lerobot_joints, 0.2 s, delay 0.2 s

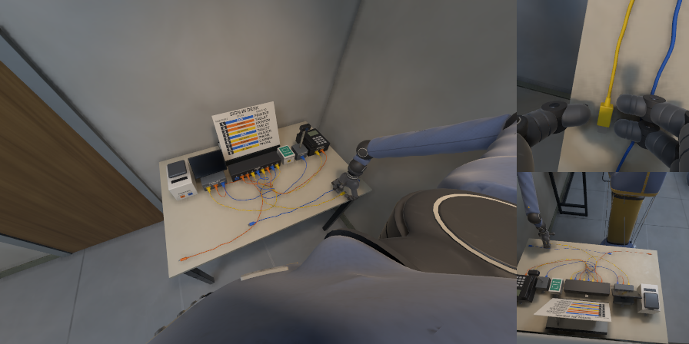R joints 73 82 -120 99 -49 -11 93, 426 -720 16, -7 -6 -100, 98 19 -8, 26, tips 0 -25 159, 15 24 160, -15 24 160. Torso joints 930. Base. Camera 124 -40 938, 57 -23 -79, -38 -92 -1
{"j1.pos": 73.1, "j2.pos": 82.1, "j3.pos": -120.0, "j4.pos": 98.6, "j5.pos": -48.6, "j6.pos": -11.3, "j7.pos": 93.5, "grip.pos": 17, "thumb_x.pos": 0.0, "thumb_y.pos": -25.0, "thumb_z.pos": 158.6, "index_x.pos": 15.2, "index_y.pos": 23.7, "index_z.pos": 159.9, "middle_x.pos": -15.2, "middle_y.pos": 23.5, "middle_z.pos": 160.0, "t1.pos": 930.1, "forward.pos": 0.0, "left.pos": 0.0, "turn_left.pos": 0.0}

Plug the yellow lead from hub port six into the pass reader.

{"j1.pos": 71.3, "j2.pos": 81.0, "j3.pos": -120.3, "j4.pos": 97.3, "j5.pos": -46.0, "j6.pos": -11.3, "j7.pos": 93.8, "grip.pos": 17, "thumb_x.pos": 0.0, "thumb_y.pos": -25.0, "thumb_z.pos": 158.5, "index_x.pos": 15.2, "index_y.pos": 23.8, "index_z.pos": 159.8, "middle_x.pos": -15.2, "middle_y.pos": 23.6, "middle_z.pos": 159.9, "t1.pos": 930.1, "forward.pos": -0.1, "left.pos": 0.0, "turn_left.pos": 0.0}
